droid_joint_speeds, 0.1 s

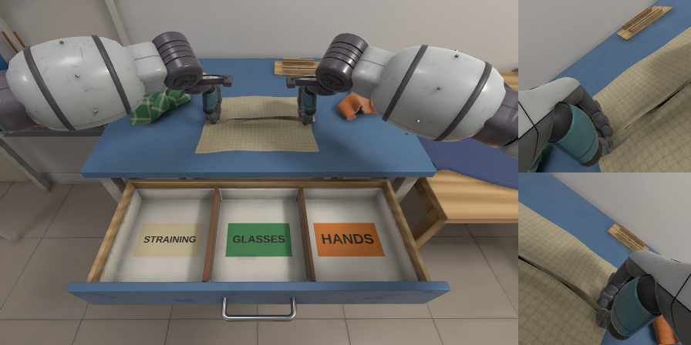R joints 102 43 -77 101 45 -71 58, 831 -137 133, 1 0 -100, 100 5 1, 1, tips 22 47 151, 30 66 153, 6 70 153. L joints 109 43 -85 100 49 -67 60, 834 134 133, 0 0 -100, -100 6 0, 0, tips 22 -48 151, 30 -67 153, 6 -70 153. Torso joints 380. Base. Head 0 50. Camera 229 0 599, 64 0 -77, 0 -100 0

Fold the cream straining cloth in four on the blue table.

[0.01, 0.00, 0.01, 0.01, 0.01, -0.02, 0.00, 1.00, 0.000, 0.000, 0.000, 0.000, 0.000, 0.000, 0.000, -0.014, 0.000, 0.02, 0.01, 0.01, 0.01, 0.02, -0.02, -0.01, 1.00, 0.000, -0.014, 0.001, 0.000, 0.014, 0.001, 0.000, 0.011, 0.001, 0.000, 0.000, 0.000, 0.00, 0.00, 0.00]
